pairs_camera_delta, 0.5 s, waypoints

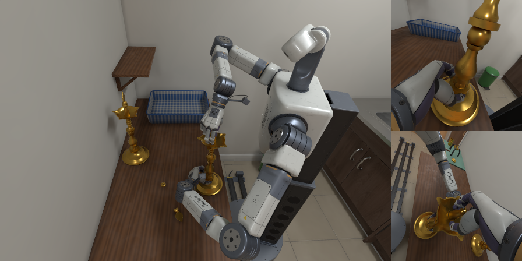R 75 32 900, -4 76 65, -46 56 -69, 34, tips 15 22 124, 24 71 126, 6 71 125, -10 39 65, -22 40 58. L 61 238 1073, 68 31 66, 31 70 -64, 41, tips 15 -18 124, 24 -77 125, 6 -70 126, -10 -43 56, -22 -42 51. Base. Camera 1721, 4 -76 -64

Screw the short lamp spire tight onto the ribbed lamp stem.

R: position x=-1 y=+0 z=-1 rotation rx=+1.6 ry=-36.4 rz=-31.1 grip=+1 thumb thumb_x=+0 thumb_y=+0 thumb_z=+0 index index_x=+1 index_y=+0 index_z=+0 middle middle_x=+0 middle_y=+0 middle_z=+0 ring ring_x=+0 ring_y=+1 ring_z=+0 little little_x=+0 little_y=+0 little_z=+0 | L: position x=+0 y=-1 z=+0 rotation rx=-0.7 ry=+0.3 rz=+0.3 grip=-15 thumb thumb_x=+8 thumb_y=-34 thumb_z=-10 index index_x=-2 index_y=+15 index_z=-3 middle middle_x=-1 middle_y=+17 middle_z=-6 ring ring_x=+0 ring_y=+1 ring_z=+0 little little_x=+1 little_y=+0 little_z=+0 | base forward=+0 left=+0 turn_left=+0.0
